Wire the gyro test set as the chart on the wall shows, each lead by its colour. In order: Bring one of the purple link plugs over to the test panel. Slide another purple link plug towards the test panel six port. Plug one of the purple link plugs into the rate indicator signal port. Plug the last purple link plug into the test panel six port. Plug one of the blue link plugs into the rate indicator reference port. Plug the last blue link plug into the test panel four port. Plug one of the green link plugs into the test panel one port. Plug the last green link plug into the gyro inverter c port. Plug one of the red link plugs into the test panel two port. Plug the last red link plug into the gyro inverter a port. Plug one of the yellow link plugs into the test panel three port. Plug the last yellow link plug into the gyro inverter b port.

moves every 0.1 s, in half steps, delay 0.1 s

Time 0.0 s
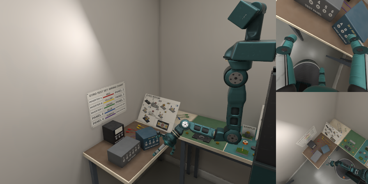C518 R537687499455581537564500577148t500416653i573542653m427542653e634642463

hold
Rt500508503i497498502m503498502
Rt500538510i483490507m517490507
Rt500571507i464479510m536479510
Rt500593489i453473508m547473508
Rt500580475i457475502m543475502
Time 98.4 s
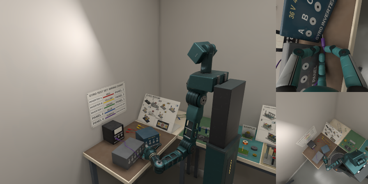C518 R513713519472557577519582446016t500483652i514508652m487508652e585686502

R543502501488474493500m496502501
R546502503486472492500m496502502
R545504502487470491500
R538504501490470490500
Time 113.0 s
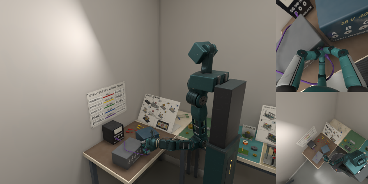C518 R507701519449569552574566486000t500501643i510506650m490506649e608686514

R501500498i466480469
Rt500505497i473485479m526485480
R503500499t500491505i491495494m509495495
R505498496t500481509i505503502m495503503
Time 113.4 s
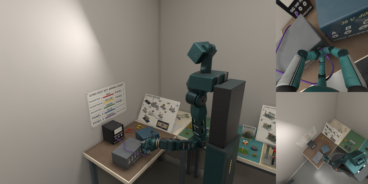C518 R508701519449568552574566486000t500500644i510506650m490506650e609686515

R508496493t500481509i507504502m493504503
R510492490t500487505i508504502m492505502
R511486488t500489504m493504502
R515478485t500490503
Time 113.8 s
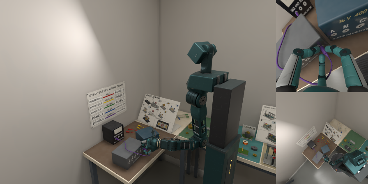C518 R510700517449568552574566486023t500481652i518510652m482510652e609686516

R518474485t500495501m499501500
R511482488t500499500
Rt500502499
hold
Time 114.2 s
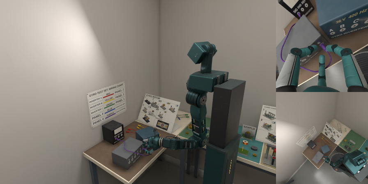C518 R512696515449568552574566486028t500477653i519511653m481511652e608686517

hold
R503480499t500497500i503502500m497502500
R508456498
R513436498498500504500
R507424504493502508500
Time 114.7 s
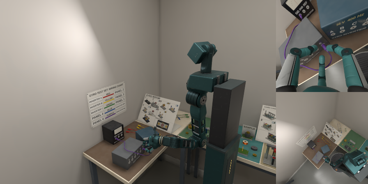C518 R513690514448568552574566486033t500475653i521512653m479512652e607686516

R478418520484512516500
R446418536478522524500
R428416547477526529500
R425410553479526530500
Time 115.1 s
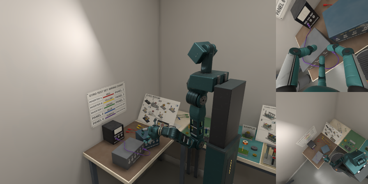C518 R506673520444567549562573470034t500475653i522513653m478513653e594687508

R431406560483522532500
R442408568485520531500
R463420587490522526500
R485436606493526521500
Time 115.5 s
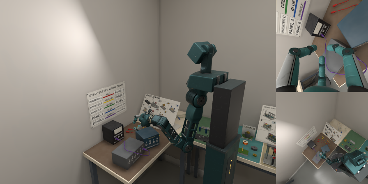C518 R492652536439560551537579450034t500475653i522513653m478513653e572684504

R511460618495528513500
R529482621497530505500
R544496623497530501500
R555502619497530501500
